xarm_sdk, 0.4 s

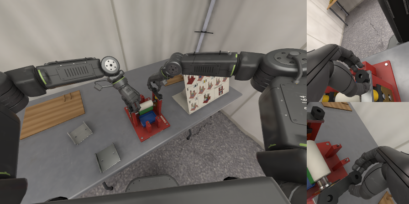R 559 -53 926, -1 -2 -100, 64 77 -2, 27, tips 9 20 104, 21 59 105, 5 59 105, -8 34 52, -18 33 47. L 439 67 928, 0 0 -100, 66 75 0, 31, tips 12 -18 104, 20 -61 105, 5 -61 105, -8 -34 55, -17 -33 50. Base. Camera 131 -7 1331, 64 -6 -77, -9 -100 0
right.set_servo_cartesian([558.6, -53.0, 926.2, -178.8, 0.0, 140.3])
right.set_gripper_position(283)
right.move_thumb(8.8, 19.7, 103.5)
right.move_index(21.1, 58.9, 105.0)
right.move_middle(5.0, 59.3, 104.8)
right.move_ring(-7.9, 33.8, 51.8)
right.move_little(-17.8, 32.6, 46.6)
left.set_servo_cartesian([438.6, 66.7, 928.0, 179.8, -0.1, 138.7])
left.set_gripper_position(322)
left.move_thumb(12.4, -17.6, 104.3)
left.move_index(20.0, -60.7, 105.0)
left.move_middle(5.0, -60.7, 105.1)
left.move_ring(-8.0, -34.0, 55.3)
left.move_little(-17.5, -32.5, 49.8)
base.move(0.0, 0.0, 0.0)

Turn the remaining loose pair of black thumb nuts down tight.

right.set_servo_cartesian([559.5, -52.3, 927.2, -180.0, 0.1, 192.4])
right.set_gripper_position(228)
right.move_thumb(12.2, 21.9, 104.6)
right.move_index(19.6, 55.8, 105.0)
right.move_middle(5.1, 57.3, 104.8)
right.move_ring(-7.9, 33.8, 55.8)
right.move_little(-17.8, 32.6, 50.6)
left.set_servo_cartesian([439.2, 66.7, 927.7, 179.8, -0.1, 138.7])
left.move_thumb(12.7, -17.5, 104.0)
left.move_index(20.0, -60.7, 104.9)
left.move_middle(4.9, -60.1, 104.9)
left.move_little(-18.1, -32.6, 49.2)
base.move(-0.1, 0.0, 0.0)
